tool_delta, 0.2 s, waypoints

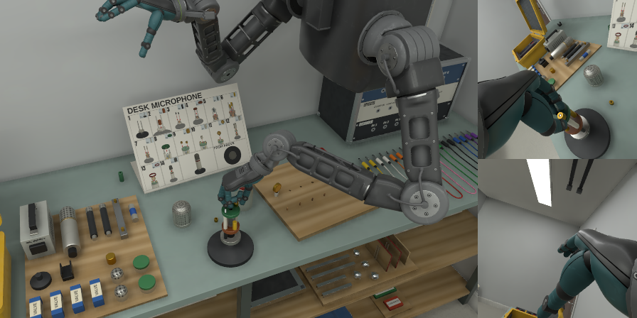R -251 380 926, -57 57 -59, -59 -79 -19, 96, tips 15 -12 123, 21 106 124, 4 106 125, -13 107 122. L 7 822 851, 0 100 -1, 99 0 14, 18, tips 15 -30 125, 24 -63 125, 6 -63 125, -10 -40 66. Base. Camera 1009, 1 62 78, 100 -2 0

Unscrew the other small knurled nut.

R499500500t500500500 L500499500500501598501t500500500i500499500m500500500r500500500 B500500500
